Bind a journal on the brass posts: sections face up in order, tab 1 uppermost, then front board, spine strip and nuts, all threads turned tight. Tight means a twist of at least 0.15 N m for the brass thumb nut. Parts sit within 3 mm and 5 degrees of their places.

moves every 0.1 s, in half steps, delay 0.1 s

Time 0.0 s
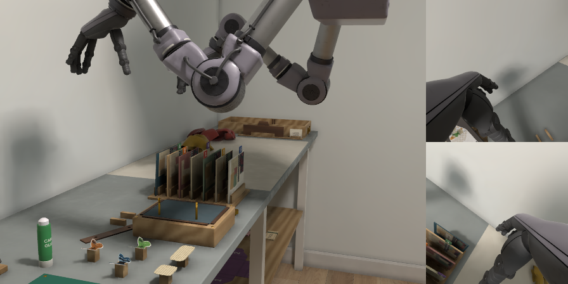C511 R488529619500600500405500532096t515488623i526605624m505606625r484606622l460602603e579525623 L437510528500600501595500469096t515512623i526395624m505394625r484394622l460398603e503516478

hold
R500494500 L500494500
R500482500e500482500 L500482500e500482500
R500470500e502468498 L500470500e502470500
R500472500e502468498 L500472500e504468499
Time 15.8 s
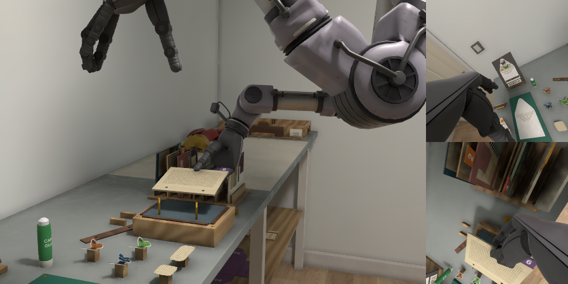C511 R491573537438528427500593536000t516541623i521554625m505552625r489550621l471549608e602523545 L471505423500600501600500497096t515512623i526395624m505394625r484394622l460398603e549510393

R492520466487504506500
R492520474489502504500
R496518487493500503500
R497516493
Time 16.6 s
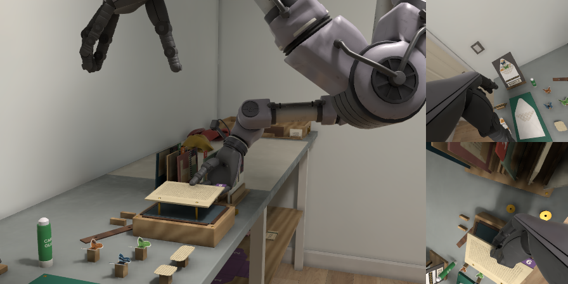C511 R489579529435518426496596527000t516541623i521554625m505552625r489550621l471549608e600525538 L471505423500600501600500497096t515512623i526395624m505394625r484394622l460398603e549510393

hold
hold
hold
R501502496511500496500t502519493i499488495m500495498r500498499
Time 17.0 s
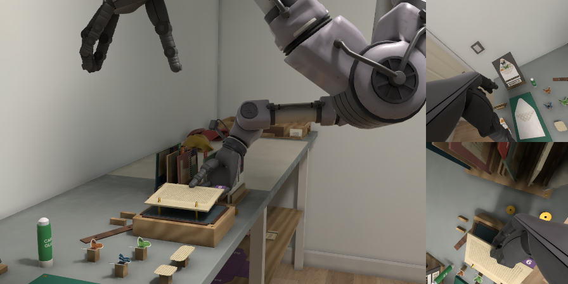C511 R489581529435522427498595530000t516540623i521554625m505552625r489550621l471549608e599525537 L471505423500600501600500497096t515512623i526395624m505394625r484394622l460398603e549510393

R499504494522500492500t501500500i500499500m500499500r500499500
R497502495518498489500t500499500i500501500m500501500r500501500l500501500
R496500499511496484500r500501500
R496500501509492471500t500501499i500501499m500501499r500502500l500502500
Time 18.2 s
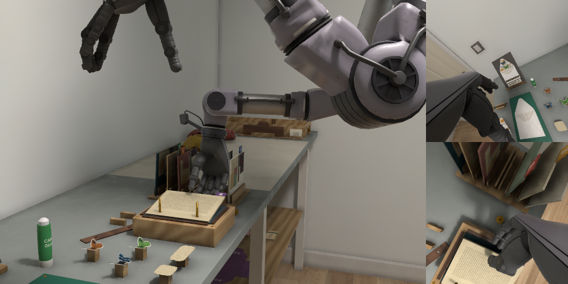C511 R490584533464566434531576558022t515528624i522565625m505564625r488565622l468564609e580524529 L471505423500600501600500497096t515512623i526395624m505394625r484394622l460398603e549510393

R512478533507488505500
R508446526512474512500
R505420517519460518500
R504406513522452522500
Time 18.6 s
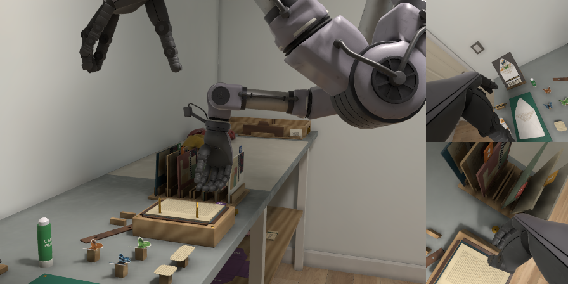C511 R493580539467568435526573563021t515529625i522565625m505564625r488565622l468566609e583524534 L471505423500600501600500497096t515512623i526395624m505394625r484394622l460398603e549510393

R509404516526448525500
R519426530526446525500
R527452543526444525500
R535474555526444525500
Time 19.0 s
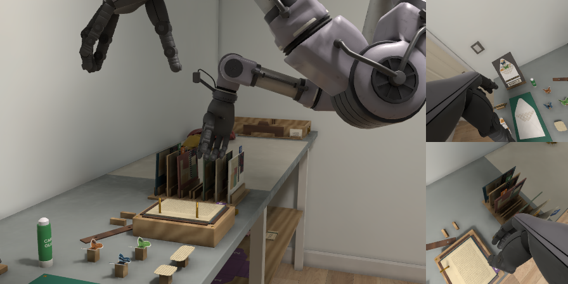C511 R495560544479576439484559579021t515529625i522565625m505564625r488565622l468566609e589524537 L471504423500600501600500497096t515512623i526395624m505394625r484394622l460398603e549510393

R540486560524446525500
R542492562524448525500
R541492564526446525500
R542494562526446525500
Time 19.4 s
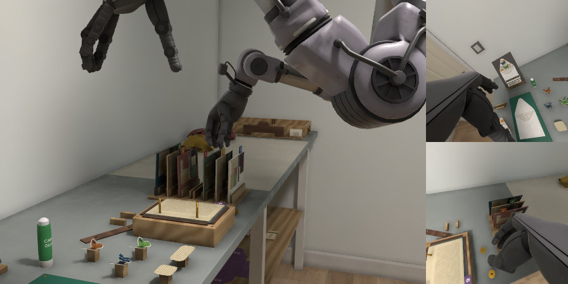C511 R504556557488585448443537573021t515529625i522565625m505564625r488565622l468566609e605520556 L471504423500600501600500496096t515512623i526395624m505394625r484394622l460398603e549510393

R542500560524448525500
R540512558522450524500
R537524553520454522500
R527524541517464517500
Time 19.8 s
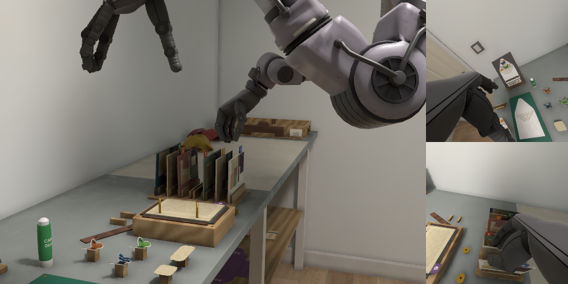C511 R513557571491592461414512549021t515529625i522565625m505564625r488565622l468566609e621502580 L471505423500600501600500496096t515512623i526395624m505394625r484394622l460398603e549510393

R517520527512478512500
R508512514505490507500
hold
hold
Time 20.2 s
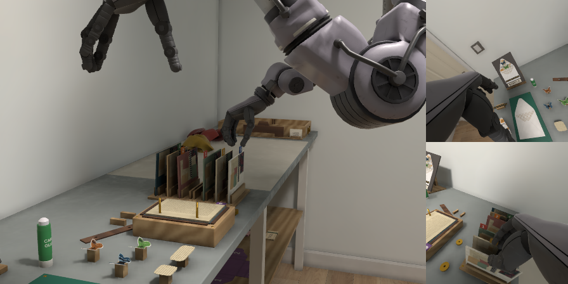C511 R517561577489594468405500533021t515529625i522565625m505564625r488565622l468566609e625494587 L471505423500600501600500497096t515512623i526395624m505394625r484394622l460398603e549510393

hold
R500522500500498498500t500503500i500499500m500499500r500498500l500498500
R500544502t500506500i500496500m500496500r500495500l501495500
R498550500l501495500
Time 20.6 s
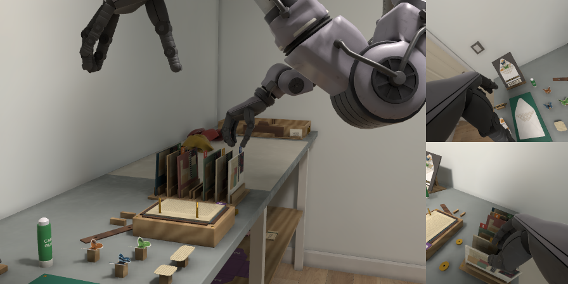C511 R517563577489594468405500532020t515529625i522565625m505564625r488565622l468566609e625495586 L471505423500600501600500497096t515512623i526395624m505394625r484394622l460398603e549510393

R500542500t500505500i500496500m500496500r500495500l501495500
R500526500t500505500i500496500m500496500r500495500l501495500
R498514500t500505500i500496500m500496500r500495500l501495500
Rt500505500i500496500m500496500r500495500l501495500
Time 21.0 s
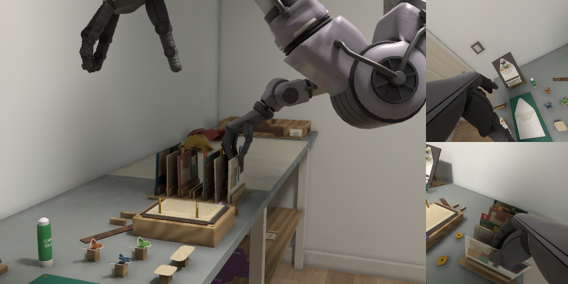C511 R517571577490594467405501531009t515536625i522560625m505559625r488559622l469560609e623502579 L471505423500600501600500497096t515512623i526395624m505394625r484394622l460398603e549510393

R500502502t500505500i500496500m500495500r500495500l501494500
Rt500503500i500496500m500496500r500495500
Rt500501499i500495500m500495500r500500499
R500502500t500504499i500497500m500499500r500498499
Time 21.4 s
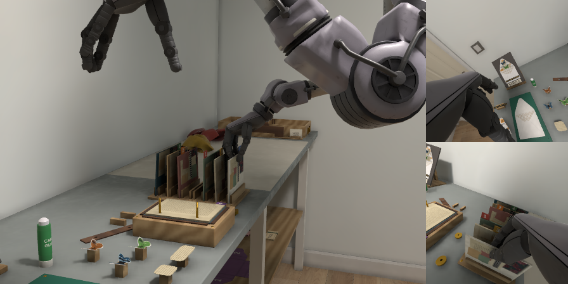C511 R517572577490594468405500531002t515539625i521556625m505555625r489555622l470554610e623503578 L471505423500600501600500497096t515512623i526395624m505394625r484394622l460398603e549510393

Rt502520493i499494497m500497498r500497499l500498499
R500500500t504534484i499487493m500494496r500497499l500498499
R500498500t506542476i499481490m500490494r500495498l500497499
R500492500r501493497l500497499
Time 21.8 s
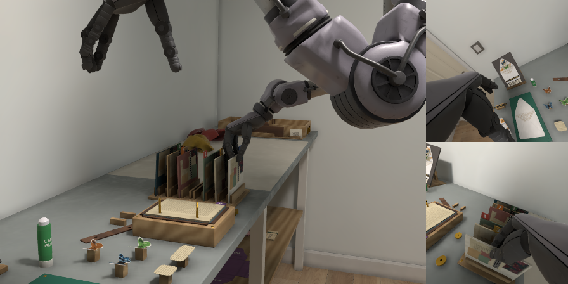C511 R517572577490594468405500531000t515540625i521554625m505554625r489554622l471553609e623503578 L471505423500600501600500497096t515512623i526395624m505394625r484394622l460398603e549510393

R498482500m500489494l500497499
R495466493498500502500t507539477l500496499
R493450484493500503500l500497499
R486436465487502504500l500497499
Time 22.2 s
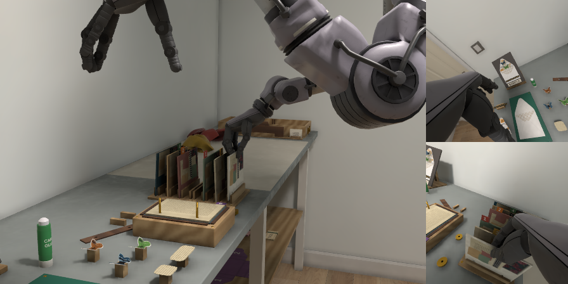C511 R516568577490594467405500530000t514541624i521554625m505554625r489554622l471553609e624501581 L471505423500600501600500497096t515512623i526395624m505394625r484394622l460398603e549510393

R479428446479502506500i498479490
R473422422472500509500
R469422409468500510500
R467426401464504510500
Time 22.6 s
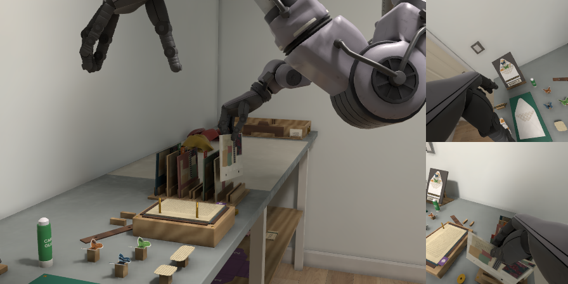C511 R512553566485588455405500531000t515542624i521555625m505554625r489552621l471551609e623496586 L471505423500600501600500497096t515512623i526395624m505394625r484394622l460398603e549510393

R466436405464506508500
R466452417464514500500t506537479i498477489
R468472429463522491500
R472496442465532482500
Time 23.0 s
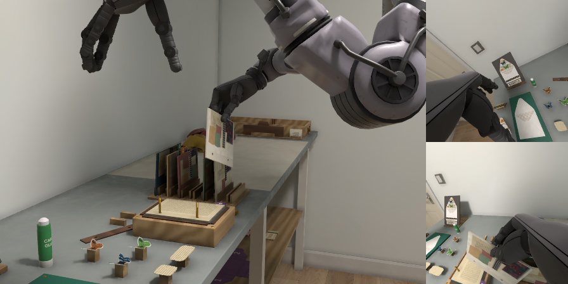C511 R505539545478573435407504536000t515542624i521555626m505554625r489552621l471551609e621507575 L471505423500600501600500497096t515512623i526395624m505394625r484394622l460398603e549510393

R474514455466538474500
R475530467466542472500
R479540480465544469500
R485552493465542467500
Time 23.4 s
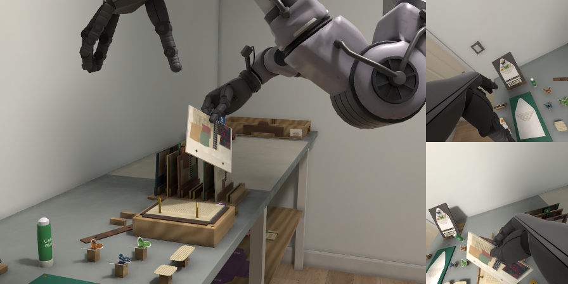C511 R498541534469558424423531555000t515542624i521555626m505554625r489552621l471551609e614520551 L471504423500600501600500497096t515512623i526395624m505394625r484394622l460398603e549510393

R489560504465544467500
R492564511467544470500
R494568513467544470500
R491570515465544467500
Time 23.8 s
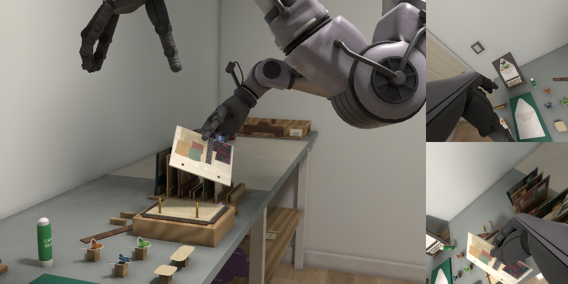C511 R495553534456546423453562563000t515542624i521555626m505554625r489552621l471551609e610523542 L471505423500600501600500497096t515512623i526395624m505394625r484394622l460398603e549510393

R491568515465544467500
R494560513470538472500
R496552511474532475500
R497536508481524482500
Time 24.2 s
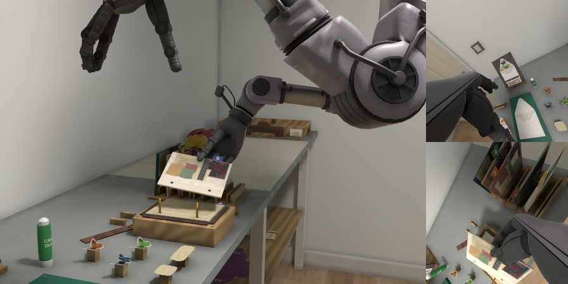C511 R493566537443538428488584554000t515542624i521555626m505554625r489552621l471551609e605524541 L471505423500600501600500497096t515512623i526395624m505394625r484394622l460398603e549510393

R497522504488516488500
R500512502
hold
hold
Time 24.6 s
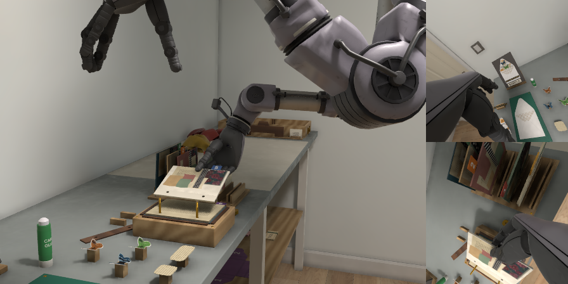C511 R492572538437537431503589545000t515542624i521555626m505554625r489552621l471551609e603524541 L471505423500600501600500497096t515512623i526395624m505394625r484394622l460398603e549510393

hold
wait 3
R499502496496500501500
R495504491489500504500
R495508483481498507500
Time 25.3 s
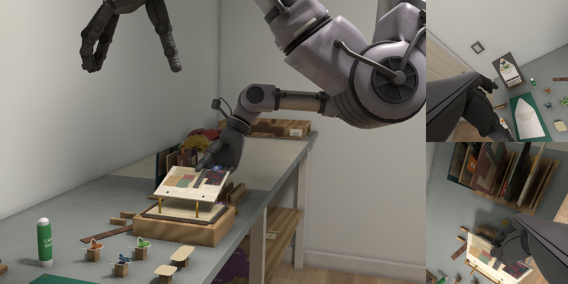C511 R492572538437536431503590544000t515542624i521555626m505554625r489552621l471551609e603524542 L471505423500600501600500497096t515512623i526395624m505394625r484394622l460398603e549510393

R492510476474496508500
R491512472474498508500
R489514472476498508500
R492516474482498507500
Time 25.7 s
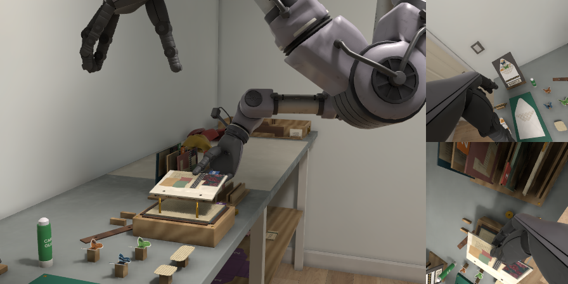C511 R491574534437523426498595531000t515542624i521555626m505554625r489552621l471551609e602524544 L471505423500600501600500497096t515512623i526395624m505394625r484394622l460398603e549510393

R495518481489500504500
R498518489t505537480i498477488m500490495
R499516496498500500500
R498512498502500498500
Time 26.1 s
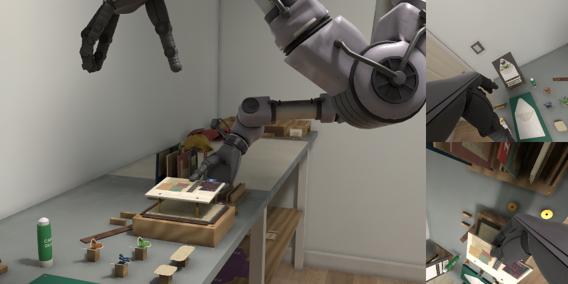C511 R489577529436512424494598520000t515542624i521555626m505554625r489552621l471551609e600524542 L471505423500600501600500497096t515512623i526395624m505394625r484394622l460398603e549510393

R498510498507500497500
R498508498509500497500
R500504500509500497500
hold
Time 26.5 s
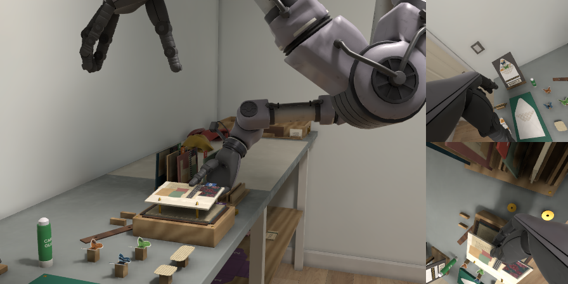C511 R489580529437515424495597524000t515542625i521555625m505554625r489552621l471551609e599524540 L471505423500600501600500497096t515512623i526395624m505394625r484394622l460398603e549510393

hold
hold
R498502498511500498500t503529486i499482492m500493497r500496498
R499504496518500493500t501510497i500494498m500497499r500499499
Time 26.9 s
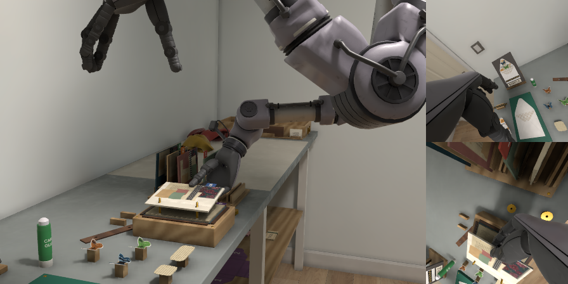C511 R489580529437517424496597526000t515542625i521555625m505554625r489552621l471551609e599524540 L471505423500600501600500497096t515512623i526395624m505394625r484394622l460398603e549510393

R497502493516498489500t500499500i500501500m500501500r500501500
R496500497511496486500l500501500
R496500499513494474500i500501500m500501500r500501500l500502500
R496502499517492464500t500500499i500501500m500501500r500501500
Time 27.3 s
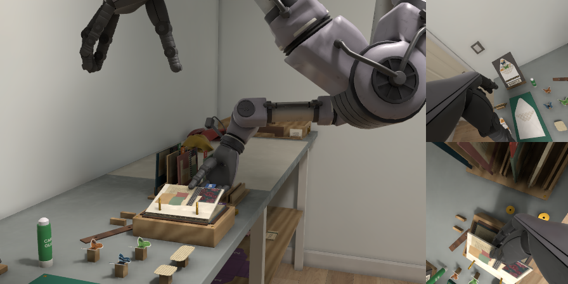C511 R489581528440530426502593536002t515539625i521556626m505555625r489553621l471551608e596525535 L471505423500600501600500497096t515512623i526395624m505394625r484394622l460398603e549510393

R494502499521490461500t500498500i500503500m500503500r500503500l499502500
R498502502521490461500t500492499i501507499m500506499r499507500l499504500
R501502506520494469500t500488499i501509500m500510500r499509500l498510500
R503504515518496477500m500508500r499509500l497515500
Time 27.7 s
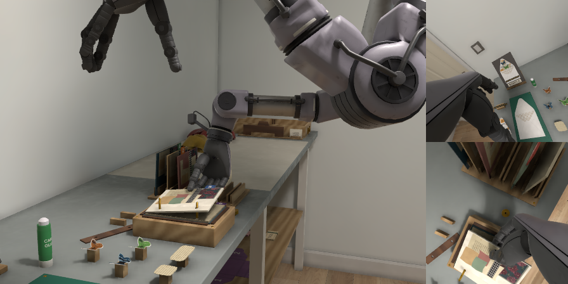C511 R489582528456554428523584549007t515537625i522559625m505558625r488556621l470554609e584524530 L471505423500600501600500497096t515512623i526395624m505394625r484394622l460398603e549510393

R506506523515498486500t500495500i500503500m500504500l498509500
R509504530509500494500t500500501i500499500
R512500537507500497500
R512494537504496501500t500501500
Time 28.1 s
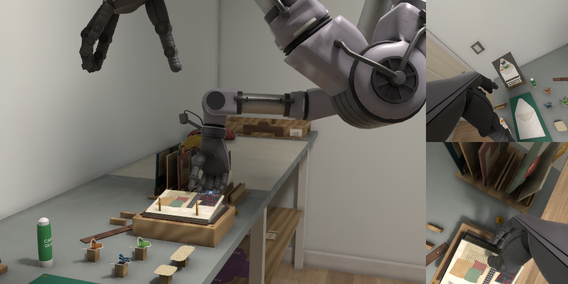C511 R490583532464566434532576557023t515527624i522566625m505565625r488565621l468567609e579524529 L471504423500600501600500497096t515512623i526395624m505394625r484394622l460398603e549510393

R509472532507484507500m500500501
R503448527512474512500
R499424518519462518500
R493408515523454520500
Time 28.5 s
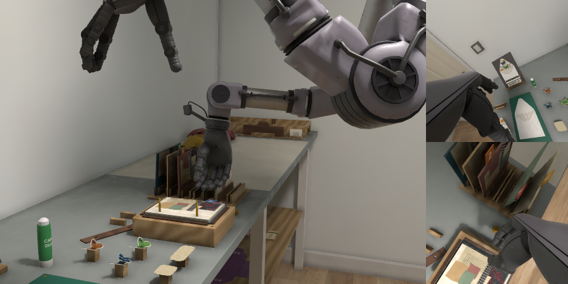C511 R492578540468569435522572565021t515529624i522565625m505565626r488565621l468566609e583524534 L471505423500600501600500497096t515512623i526395624m505394625r484394622l460398603e549510393

R490410523524448523500
R483428536524448525500
R478452555526448525500
R473474570524448525500
